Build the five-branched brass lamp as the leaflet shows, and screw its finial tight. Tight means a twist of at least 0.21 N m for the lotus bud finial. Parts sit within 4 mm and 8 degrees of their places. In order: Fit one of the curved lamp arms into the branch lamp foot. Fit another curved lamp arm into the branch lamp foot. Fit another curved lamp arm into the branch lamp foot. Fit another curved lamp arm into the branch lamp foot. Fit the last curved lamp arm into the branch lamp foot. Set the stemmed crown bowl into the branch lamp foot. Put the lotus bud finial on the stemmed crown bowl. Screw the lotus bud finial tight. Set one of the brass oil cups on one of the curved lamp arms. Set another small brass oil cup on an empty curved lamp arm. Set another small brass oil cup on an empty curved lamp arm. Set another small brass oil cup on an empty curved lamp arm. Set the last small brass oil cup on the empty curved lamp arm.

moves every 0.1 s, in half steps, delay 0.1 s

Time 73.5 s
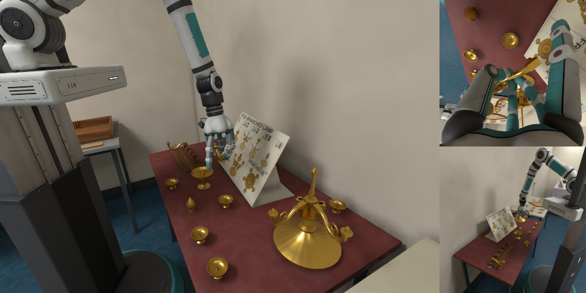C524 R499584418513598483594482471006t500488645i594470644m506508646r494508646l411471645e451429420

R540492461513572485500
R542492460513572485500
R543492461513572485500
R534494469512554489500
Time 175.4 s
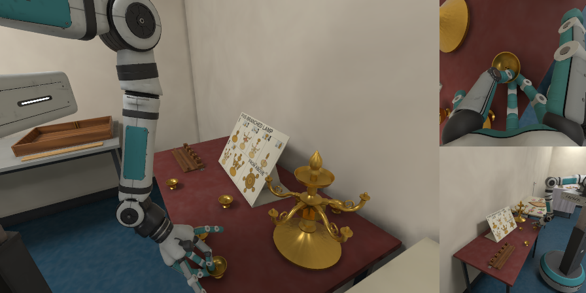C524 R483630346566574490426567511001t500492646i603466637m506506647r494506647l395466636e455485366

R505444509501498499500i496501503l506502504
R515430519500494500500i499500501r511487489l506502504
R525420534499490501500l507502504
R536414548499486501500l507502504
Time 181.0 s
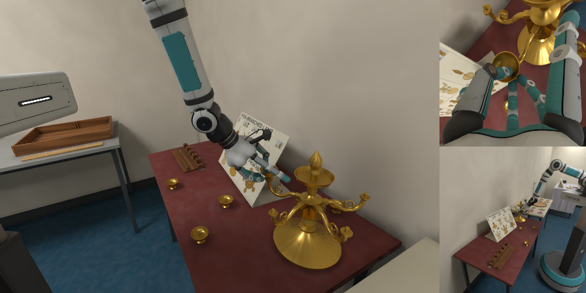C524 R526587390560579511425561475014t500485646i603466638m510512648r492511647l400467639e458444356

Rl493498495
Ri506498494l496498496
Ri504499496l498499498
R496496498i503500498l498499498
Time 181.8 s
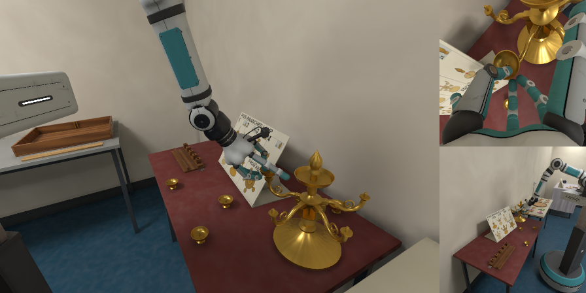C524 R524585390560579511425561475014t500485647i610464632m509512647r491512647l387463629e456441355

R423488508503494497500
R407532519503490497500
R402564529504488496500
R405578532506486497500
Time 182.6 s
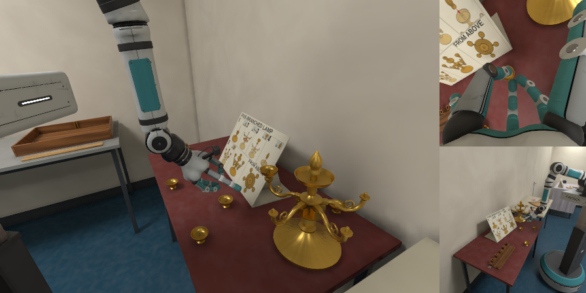C524 R490602400561576524431565468014t500485646i612464629m509512647r491512647l387463629e444453372

R468570527504490499500
R483560523503494500500
R501546518503496500500
R512534513
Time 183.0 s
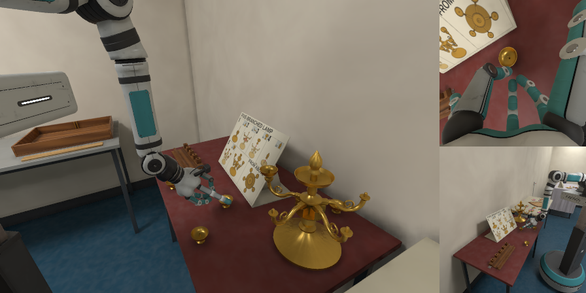C524 R483618407560574530434567466014t500485646i612464629m509512647r491512647l387463629e440470378

R511516506
R504504499
R501498499
hold
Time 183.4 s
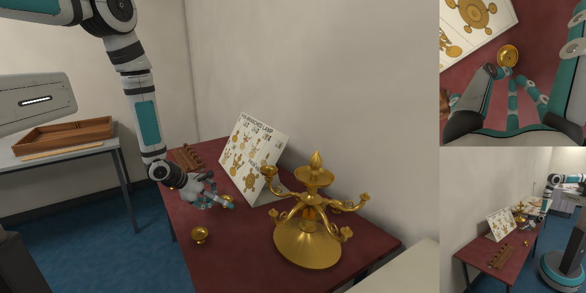C524 R484623409559574532434567465014t500485646i612464629m509512647r491512647l387463629e441475378

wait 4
R500498497
hold
hold
hold
R506508503
R514518506
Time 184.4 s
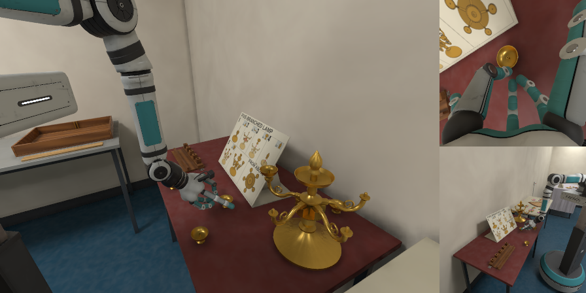C524 R485623409559574532434567465014t500485646i612464629m509512647r491512647l387463629e441475377

R522526510
R524530511
R521526511
R515518508
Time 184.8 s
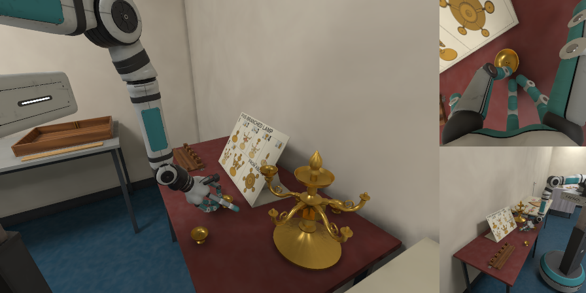C524 R489629411559574531434567465014t500485646i612464629m509512647r491512647l387463629e443482376

R508508503
hold
R499498499
hold
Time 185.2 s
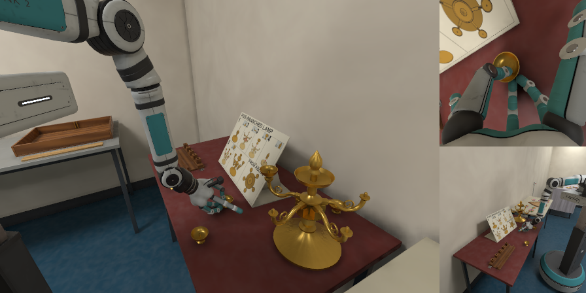C524 R492631412559574532434567465014t500485646i612464629m509512647r491512647l387463629e444485375

hold
Rt500503500m498497500r503497499
Rt500504501m497496500r503495500
Rt500504500m497496500r503496500
Rt500505500m497495500r503496500
Rt500505500m496495501r505494502
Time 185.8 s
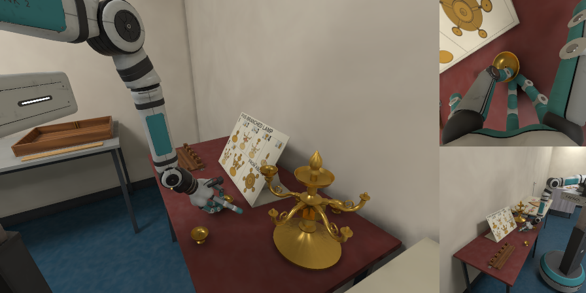C524 R492631412559574532434567465006t500489647i612464629m507509647r493508647l387463629e444485375

Rt500500499m495494502
Rt500506496i499500501m495495496r505494494l501500501
Rt500512492i495502505m492491490r509490488l505502504
Rt500517489i494502505m489488486r511488485l506502505
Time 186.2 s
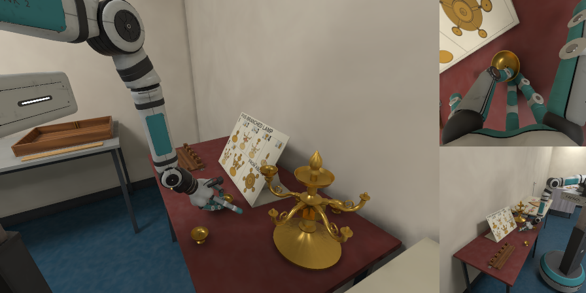C524 R492632412559574532434567465002t500490647i612464630m506505649r494505650l387463629e444485375

Rt500513491i494502505m491491490r509490489l506502505
R499490499t500512493i494502505r509490491l506502505
R499478499i494502505m492490492l506502505
R503458494500502500500i494502505l506502504
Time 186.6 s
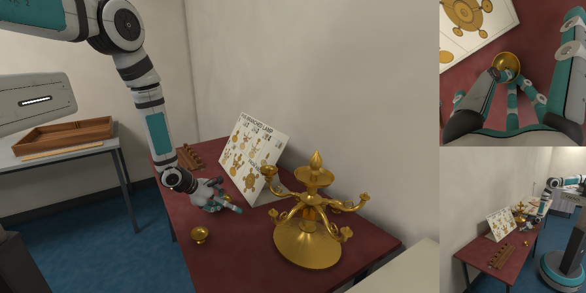C524 R492630412559574532434567465002t500492645i605466636m506507647r494506647l395466636e444484375

R506438486500504500500l506502504
R513420472500512500500t500513492m491489491r510488491l507502504
R523410454499520501500t500514491m490488491r510488490l507502504
R534406439499528501500l507502504
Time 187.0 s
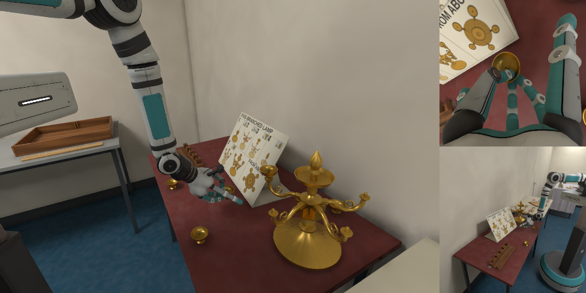C524 R494616408561574528432567470001t500492646i600468640m506507647r494507647l403469641e445472375

R540406428500532503500l506502503
R542408421500532503500
R544412417500532503500
R547416415500532500500
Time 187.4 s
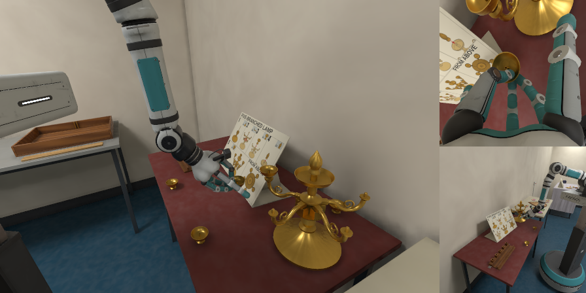C524 R503596392564576514425565486001t500492645i600468640m506507647r494507647l409471644e449451368

R550420415500534500500
R548430416500532503500
R544442420500528503500
R538462428500522500500
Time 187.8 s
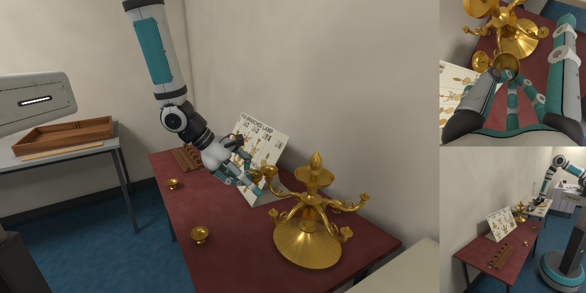C524 R513580373564577499423564504001t500492645i600468640m506507647r494507647l410471644e452435356

R533482438500516500500r510489491l501500501
R523504454500510500500
R511524476
R500526492
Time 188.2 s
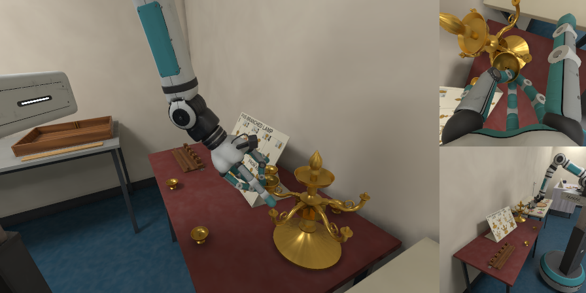C524 R520579361563577493424563512001t500492645i600468640m506507647r494507647l410471645e456432348

R497512497499500499500
R496502498
Rt500515490
R499498499
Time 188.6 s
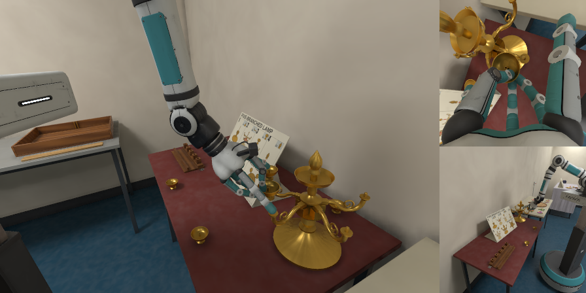C524 R520582361563577492424564512001t500492645i600468640m506507647r494507647l411471645e458435349

hold
hold
R499500487
R500502476501500501500
